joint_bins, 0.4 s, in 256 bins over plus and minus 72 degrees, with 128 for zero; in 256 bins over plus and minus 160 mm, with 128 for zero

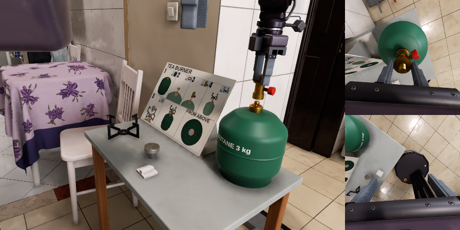R joints 151 29 -117 133 -57 42 -132, 323 -81 452, 0 0 -100, -56 -83 0, 110. L joints 104 4 -124 54 -71 30 128, 621 91 307, 0 0 -100, -21 -98 0, 39. Torso joints 788. Camera 147 -447 450, 34 87 -36, 94 -35 4

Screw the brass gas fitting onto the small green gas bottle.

128 128 128 128 128 128 128 255 126 128 128 128 129 127 128 73 128
